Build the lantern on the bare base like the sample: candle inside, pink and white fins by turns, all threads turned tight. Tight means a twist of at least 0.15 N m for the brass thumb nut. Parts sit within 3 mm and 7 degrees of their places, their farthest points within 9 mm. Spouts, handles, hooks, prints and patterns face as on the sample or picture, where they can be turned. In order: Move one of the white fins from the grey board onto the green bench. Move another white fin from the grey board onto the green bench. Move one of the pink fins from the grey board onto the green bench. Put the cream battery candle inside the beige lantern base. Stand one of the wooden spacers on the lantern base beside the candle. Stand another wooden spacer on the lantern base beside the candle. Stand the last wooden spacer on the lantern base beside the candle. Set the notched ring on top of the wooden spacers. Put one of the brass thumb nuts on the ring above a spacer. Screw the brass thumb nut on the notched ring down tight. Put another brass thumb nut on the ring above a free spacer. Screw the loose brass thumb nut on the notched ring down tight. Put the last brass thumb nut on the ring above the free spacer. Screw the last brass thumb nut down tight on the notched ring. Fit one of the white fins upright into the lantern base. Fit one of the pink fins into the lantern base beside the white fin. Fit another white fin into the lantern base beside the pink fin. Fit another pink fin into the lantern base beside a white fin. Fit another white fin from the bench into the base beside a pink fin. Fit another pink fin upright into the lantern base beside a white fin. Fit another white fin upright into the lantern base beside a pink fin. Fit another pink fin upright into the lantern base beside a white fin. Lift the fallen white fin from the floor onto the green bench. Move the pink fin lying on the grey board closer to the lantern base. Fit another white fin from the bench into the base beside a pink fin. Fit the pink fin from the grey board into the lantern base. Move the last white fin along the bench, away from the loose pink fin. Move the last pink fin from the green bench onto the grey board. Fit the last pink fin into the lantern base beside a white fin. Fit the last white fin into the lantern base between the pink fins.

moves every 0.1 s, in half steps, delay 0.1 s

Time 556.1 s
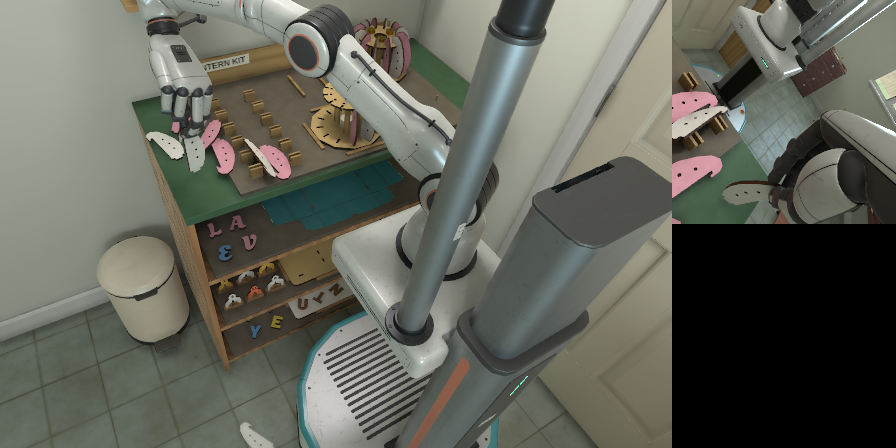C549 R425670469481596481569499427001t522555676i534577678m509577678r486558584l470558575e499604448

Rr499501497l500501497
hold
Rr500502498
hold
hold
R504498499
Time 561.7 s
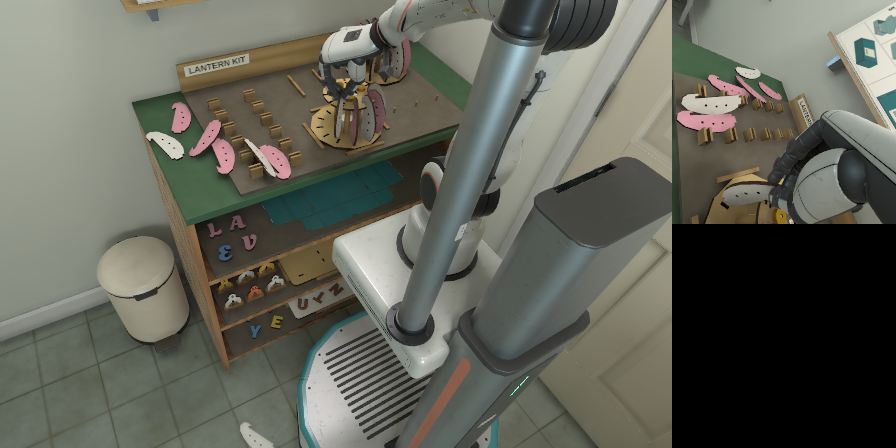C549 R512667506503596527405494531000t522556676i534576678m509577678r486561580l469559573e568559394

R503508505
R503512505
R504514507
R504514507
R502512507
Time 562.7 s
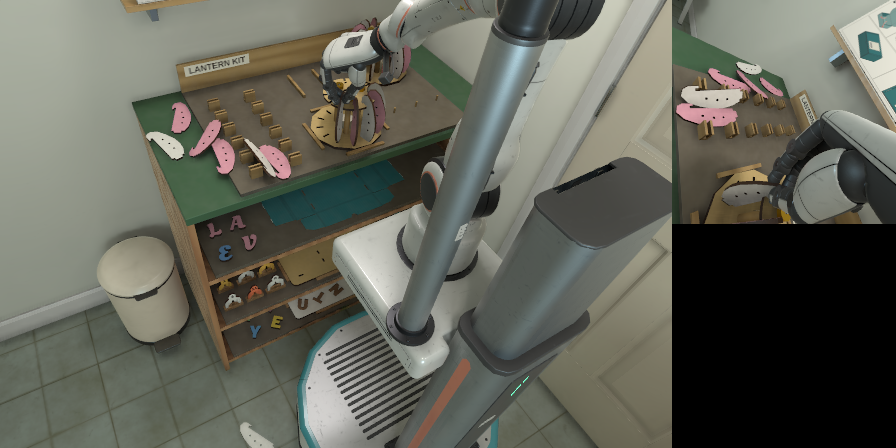C549 R512672508503596527405494531000t522556676i534576678m509577678r486561580l469559573e567559399

R502516501
R502514501
R502514499
R502514499
R501514498
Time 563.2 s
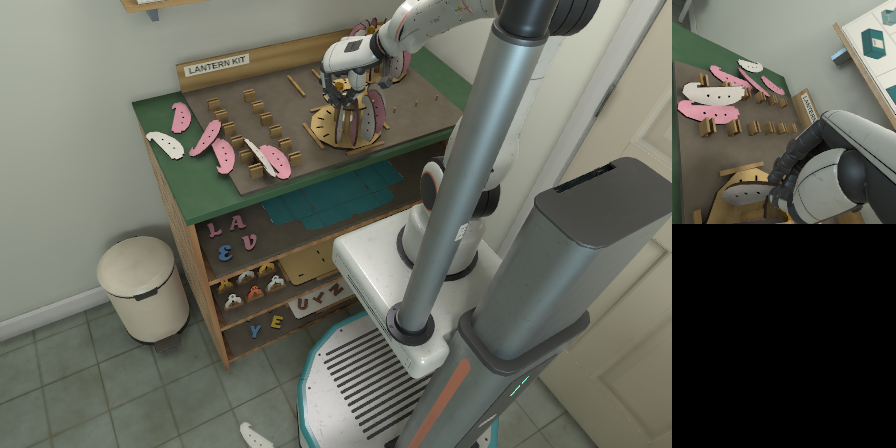C549 R513674509503596527405494531000t522556676i534576678m509577678r486561580l469559573e566559401

hold
hold
hold
R502512499
R502518499
hold
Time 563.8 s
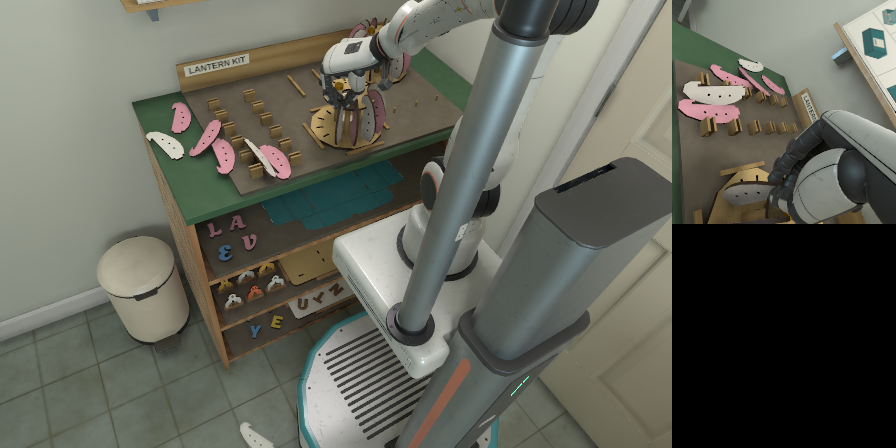C549 R513675509503596528405494531000t521556676i534576678m509577678r486561580l469559573e566559401

Rt504536484i496482492
R501510498
R501504498t503528489i497487495m499487494
Rt501510497i498495498m500495498
Rt500499500i499501500m500501500
Rt500499500i500501500
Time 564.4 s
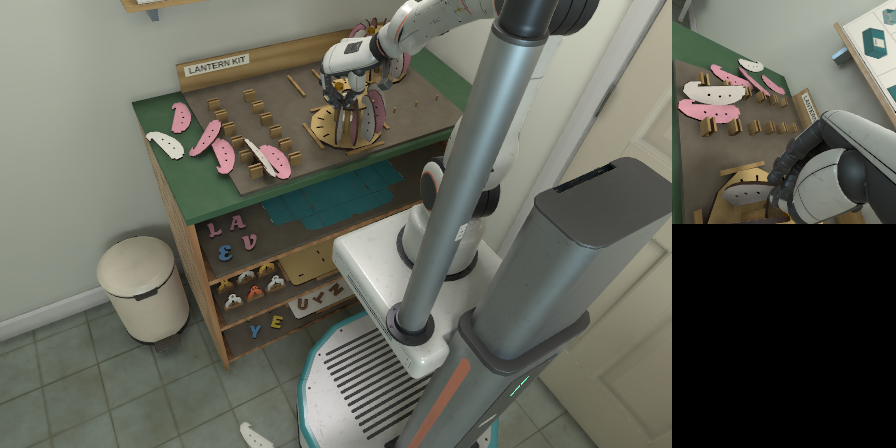C549 R513674508503596528405494531001t521555677i534576678m509577678r486561580l469559573e566559401

Rt500499500i500502500m500502500
R502502501t500498500i500502500m500502500
Ri500503500m500503500
Rt501498500
Ri500502500m500501500r500499502l501498503
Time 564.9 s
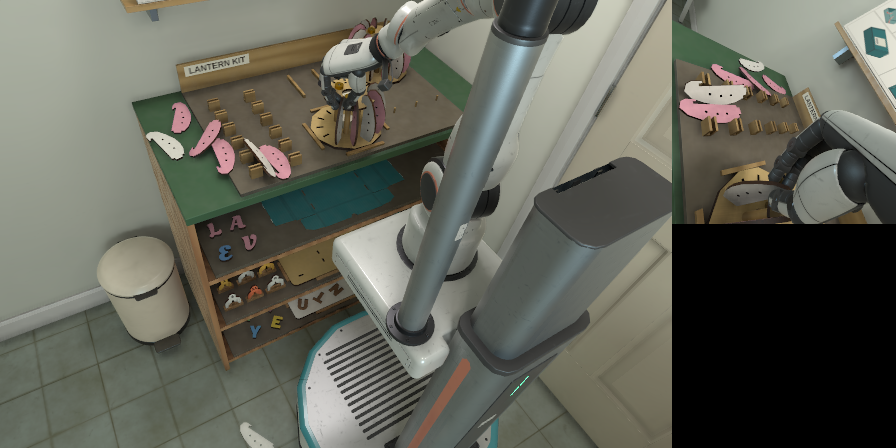C549 R513675508503596527405494531008t521552677i534580678m509581678r486561580l469559573e566559401

Rr500495505l501497504
R500498500r500497509l501497508
R500490500r500499505
R501478498r500500504l500499505
R502466499r500500503l500500504
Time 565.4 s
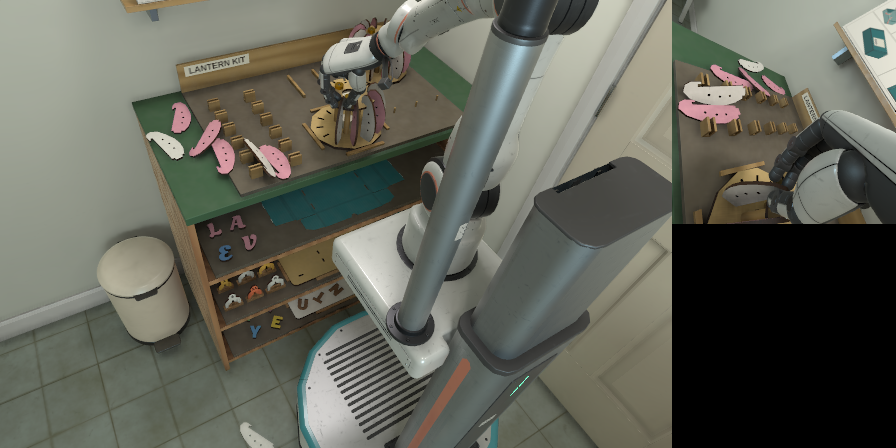C549 R513673508503596527405494531009t522551677i534581678m509582678r486557588l469556581e566559400

R498462499t500501500r500499504
R482468497498512499500
R464476495496526501500r500500503l501500502
R450490493498530501500l501500501
R448506494498526501500
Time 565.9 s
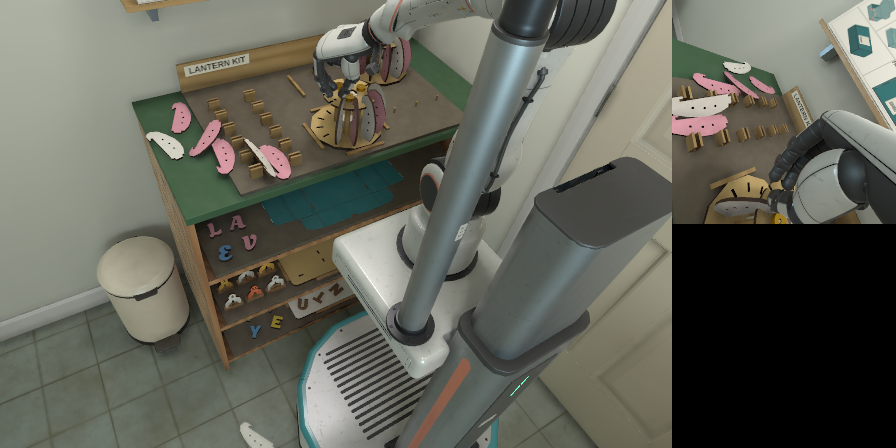C549 R506666507507597525411495545008t522552677i534581678m509582678r486557593l470556585e569559395

R450514495499522502500
R455514496499520502500
R459514497499518502500
R463514498499514504500
R464516497499514504500
